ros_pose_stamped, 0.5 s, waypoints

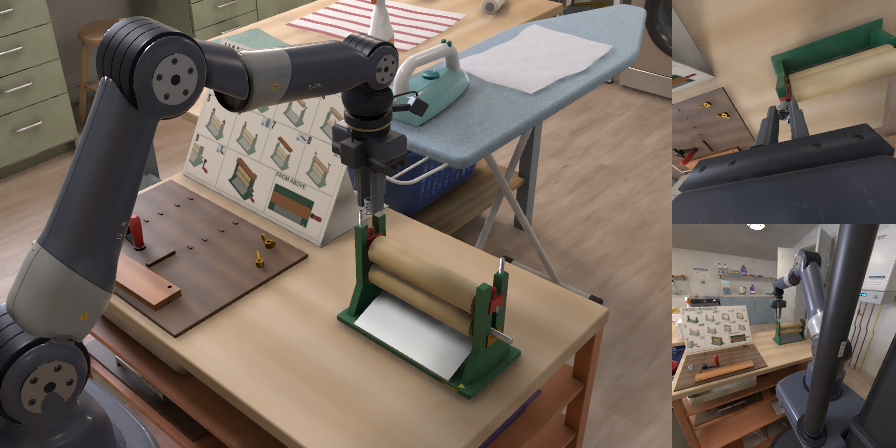R 606 -34 208, 0 0 -100, -1 -100 0, 17. Base. Camera -169 -763 860, 58 60 -55, 70 -71 -4
pose: {position: {x: 0.6057, y: -0.0339, z: 0.2077}, orientation: {x: 1.000, y: -0.004, z: 0.000, w: 0.002}}
gripper: {position: 0.0172}
base: {forward: 0.0000, left: 0.0000, turn_left: 0.000}

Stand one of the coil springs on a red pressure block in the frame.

pose: {position: {x: 0.6037, y: -0.0342, z: 0.1729}, orientation: {x: 1.000, y: -0.004, z: 0.001, w: 0.002}}
gripper: {position: 0.0000}
